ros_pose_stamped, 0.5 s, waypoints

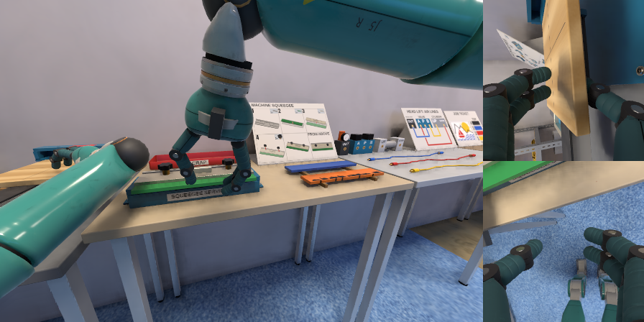R 459 35 959, 29 21 -93, 0 -98 -22, 45, tips 0 -32 145, 12 30 146, -12 30 146. L 616 422 923, 33 91 -27, -6 -26 -96, 29, tips 0 25 146, 12 -21 146, -12 -21 146. Base. Camera 201 -5 1071, 96 -5 -29, -5 -100 0
right_pose: {position: {x: 0.4589, y: 0.0351, z: 0.9593}, orientation: {x: -0.983, y: 0.016, z: -0.144, w: 0.108}}
right_gripper: {position: 0.0448}
right_thumb: {thumb_x: 0.0000, thumb_y: -0.0319, thumb_z: 0.1453}
right_index: {index_x: 0.0115, index_y: 0.0300, index_z: 0.1465}
right_middle: {middle_x: -0.0115, middle_y: 0.0300, middle_z: 0.1465}
left_pose: {position: {x: 0.6157, y: 0.4221, z: 0.9232}, orientation: {x: -0.786, y: 0.126, z: -0.115, w: 0.595}}
left_gripper: {position: 0.0289}
left_thumb: {thumb_x: 0.0000, thumb_y: 0.0248, thumb_z: 0.1456}
left_index: {index_x: 0.0115, index_y: -0.0211, index_z: 0.1459}
left_middle: {middle_x: -0.0115, middle_y: -0.0213, middle_z: 0.1460}
base: {forward: 0.0000, left: 0.0000, turn_left: 0.000}

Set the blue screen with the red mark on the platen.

right_pose: {position: {x: 0.4587, y: 0.0347, z: 0.9593}, orientation: {x: -0.983, y: 0.016, z: -0.145, w: 0.108}}
right_gripper: {position: 0.0451}
right_thumb: {thumb_x: 0.0000, thumb_y: -0.0311, thumb_z: 0.1454}
right_index: {index_x: 0.0115, index_y: 0.0310, index_z: 0.1465}
right_middle: {middle_x: -0.0115, middle_y: 0.0310, middle_z: 0.1465}
left_pose: {position: {x: 0.5868, y: 0.3467, z: 0.9578}, orientation: {x: -0.781, y: 0.139, z: -0.132, w: 0.594}}
left_gripper: {position: 0.0394}
left_thumb: {thumb_x: 0.0000, thumb_y: 0.0283, thumb_z: 0.1456}
left_index: {index_x: 0.0115, index_y: -0.0270, index_z: 0.1467}
left_middle: {middle_x: -0.0115, middle_y: -0.0278, middle_z: 0.1463}
base: {forward: 0.0000, left: 0.0002, turn_left: 0.000}
